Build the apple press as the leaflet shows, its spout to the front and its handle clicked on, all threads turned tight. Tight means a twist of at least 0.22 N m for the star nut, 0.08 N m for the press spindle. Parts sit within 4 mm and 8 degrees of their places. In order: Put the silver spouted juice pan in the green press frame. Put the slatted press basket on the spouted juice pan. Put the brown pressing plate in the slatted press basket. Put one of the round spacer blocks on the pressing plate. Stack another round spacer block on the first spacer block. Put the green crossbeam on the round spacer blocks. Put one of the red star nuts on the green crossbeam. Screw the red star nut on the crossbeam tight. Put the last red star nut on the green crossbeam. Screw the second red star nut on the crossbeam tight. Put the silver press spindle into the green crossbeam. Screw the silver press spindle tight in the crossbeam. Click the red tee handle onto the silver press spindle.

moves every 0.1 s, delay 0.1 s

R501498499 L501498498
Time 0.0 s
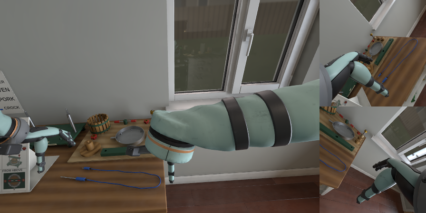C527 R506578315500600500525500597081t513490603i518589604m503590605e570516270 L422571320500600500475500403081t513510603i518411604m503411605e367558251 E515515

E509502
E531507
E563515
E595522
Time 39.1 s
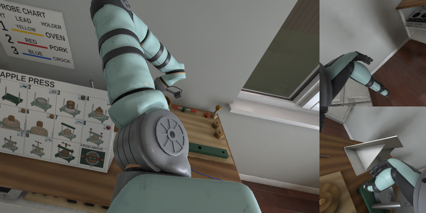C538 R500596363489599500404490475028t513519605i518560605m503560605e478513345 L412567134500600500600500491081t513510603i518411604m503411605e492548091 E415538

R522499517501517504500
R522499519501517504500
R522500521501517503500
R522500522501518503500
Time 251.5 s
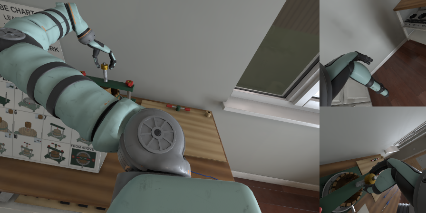C538 R448570395500600499591501541035t512516604i518562605m504563605e436533311 L412567134500600500600500492081t513510603i518411604m503411605e492548090 E415538

R502498500501451500500
R502498500500451500500e502477483
R502499500500451500500
R502499499501452500500
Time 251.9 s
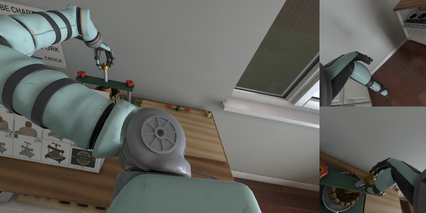C538 R448569395500600499529501596035t512516604i518562605m504563605e435524300 L412567134500600500600500492081t513510603i518411604m503411605e492548091 E415538

R502499499500452500500
R502499500500451500500
R501499501500451500500
R501499501500451500500
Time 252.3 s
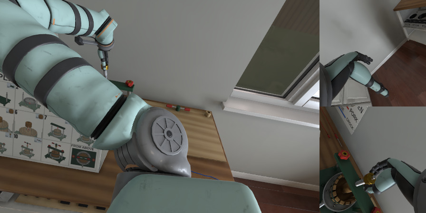C538 R449569394501600500457500590035t512516604i518562605m504563605e445509308 L412568134500600500600500491081t513510603i518411604m503411605e492548091 E415538

R501499501499451501500e535479537
R501499500499451501500
R502499500499450500500
R502499500499450500500
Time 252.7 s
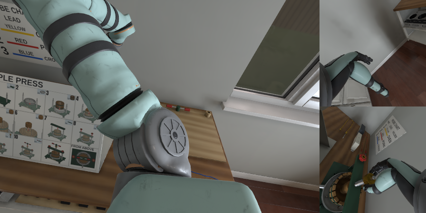C538 R448570394500600501407500537035t512516604i518562605m504563605e459503324 L412568134500600500600500491081t513510603i518411604m503411605e492548091 E415538

R502499500499451501500
R502499500499461500500t500504500i500496500m500495500
R502499500500479500500
R502498500500493500500m500495500
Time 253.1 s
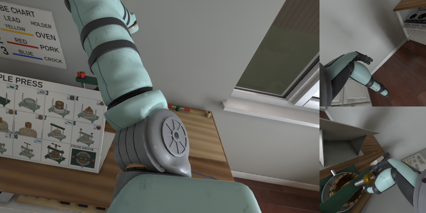C539 R448570395500600500403500474031t513517604i518561605m504561605e468506334 L412568134500600500600500491081t513510603i518411604m503411605e492548090 E415538

Rt500503500m500495500
Rt500503500i499501500m500495500
Rm500495500
R502499499500511501500i500498500m500499499
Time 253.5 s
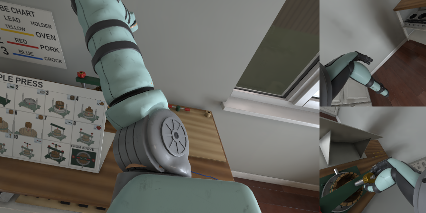C538 R448570395500600500404500471026t512520604i518560605m503557606e468507335 L412568134500600500600500491081t513510603i518411604m503411605e492548091 E415538

R501499499500531501500t501510498i500492499m500496498
R501499499500544500500t502516495i500488497m500494497e477489470
R501498499500548499500t503519495i499488497
R501498499500549499500m500494498
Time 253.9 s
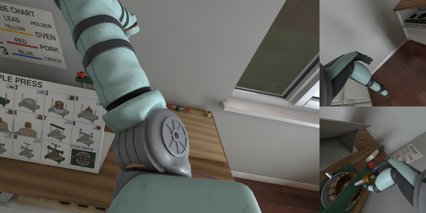C538 R448570395500600500402500521023t512521604i518558605m503555605e459503324 L412568134500600500600500492081t513510603i518411604m503411605e492548090 E415538

R501498499500549500500t503519495i499487497m500493498
R501498499500548500500
R501498499500548499500t503519494
R500499499500548499500e470525467
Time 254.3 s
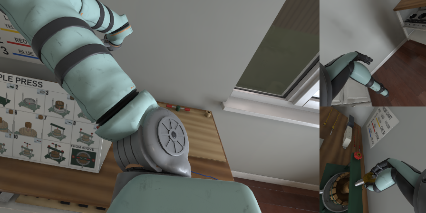C538 R449570395500600499443501582022t512522604i518558605m503555605e445509308 L412568134500600500600500492081t513510603i518411604m503411605e492548091 E415538

R500499499501548499500
R500499499501549499500
R500499500500549500500
R500499500500549500500
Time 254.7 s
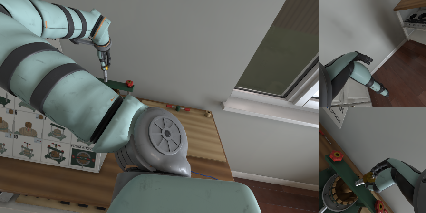C538 R449570394500600499514501599022t512522604i518558606m503555605e435523300 L412568134500600500600500492081t513510603i518411604m503411605e492548091 E415538

R500499500500549499500
R500499501500549499500
R500499501500549499500
R500499501500549499500
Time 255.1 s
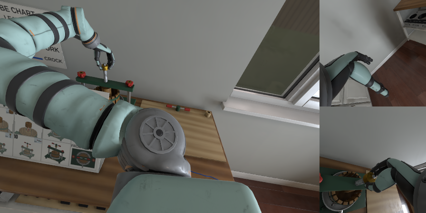C538 R449570394499600500578501563022t512522604i518558606m503555605e434533307 L412568134500600500600500491081t513510603i518411604m503411605e492548091 E415538

R501499501500549499500
R501499501500538499500t501509498i500493498m501497499
R502498501500520500500t499500500i500499500m500499500
R502498501500508500500t500499500i500501500m500501500
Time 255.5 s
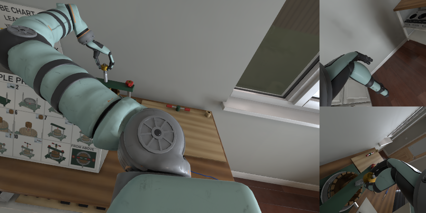C538 R448570394500600500600500505022t511521604i518558606m503555605e440531320 L412568134500600500600500491081t513510603i518411604m503411605e492548090 E415538

Rt501499500i500502500m500502500e504496504
Rt501499500i500503500m500502500
Rt502498500i500503500m500503500
Rt502496500i500504500m500506500
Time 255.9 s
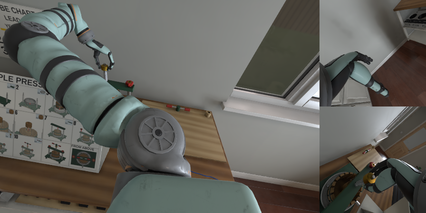C538 R449570394501600500600499501027t511519604i518560606m503557605e441530321 L412568134500600500600500491081t513510603i518411604m503411605e492548091 E415538

Rt502496500i500502500
Rt501498500m501504500
R501499500500489501500
R501499500499469501500
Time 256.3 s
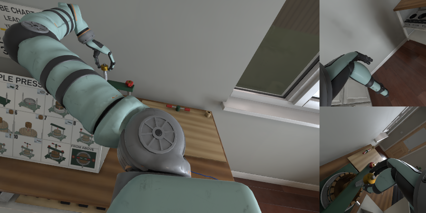C538 R449570394500600500600500504035t513516604i518563606m503563606e440531319 L412568134500600500600500491081t513510603i518411604m503411605e492548090 E415538

R501499499500455500500
R501498499501451500500e484503462
R501497499500451500500
R502498500500451500500
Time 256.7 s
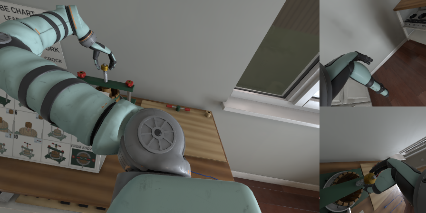C538 R449570395499600499576501565035t513516604i518563606m504563606e434531304 L412568134501600500600499492081t513510603i518411604m503411605e493548091 E415538

R503499501501452500500
R502499501501452500500
R501499500500451500500
R502499500500451500500e525456514
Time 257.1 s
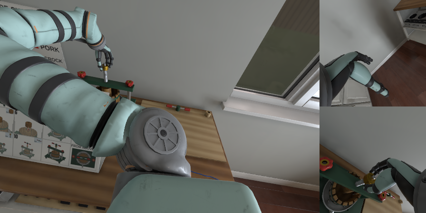C538 R449570395500600499511501599035t513516604i518563606m504563606e437518301 L412568134500600500600500492081t513510603i518411604m503411605e492548091 E415538

R502499500500452500500
R501499501500451500500
R500499501500450500500
R500499501499451501500
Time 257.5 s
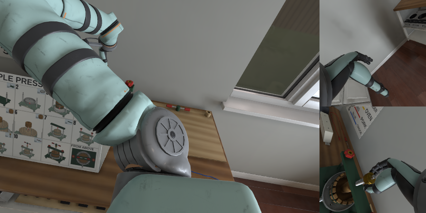C538 R449570395501600500441500581035t513516604i518563606m504563606e450504312 L412567134500600500600500491081t513510603i518411604m503411605e492548091 E415538

R501499500499451501500e536489539
R501499500499450500500
R501499500499450500500
R502499500499451501500
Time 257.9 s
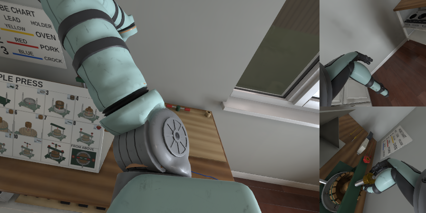C538 R448570395501600500402501518035t513516604i518563606m504563606e464502328 L412568134500600500600500491081t513510603i518411604m503411605e492548091 E415538

R502499500499461501500t500505500i500494500m500494500
R502499500500479500500
R502498499500493500500t500505500i500494500m500494500
Rt500504500i500498500m500494500
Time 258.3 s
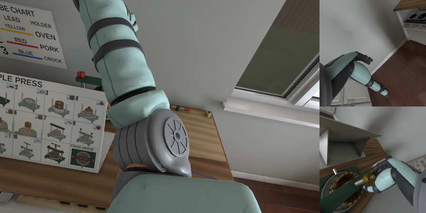C539 R448570395500600500404500472027t513519604i518559606m504558606e470505335 L412567134500600500600500491081t513510603i518411604m503411605e492548090 E415538

Rt500499500m500494499
Rt500501500i500496499m500499499
R502499499500511500500t501509498i499491498m500498498
R502499499500531500500t502517496i499487497m500496498
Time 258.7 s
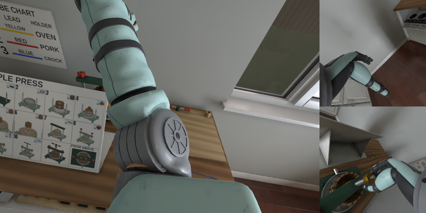C538 R448570395500600500404500471026t512519605i518559606m503556606e470505336 L412568134500600500600500491081t513510603i518411604m503411605e492548090 E415538

R501498499500544500500t503521494i499485496m500493498e478487470
R501498499500548500500i499485495
R501498499500549500500t503521494i499484495m500493498
R501498499500548499500
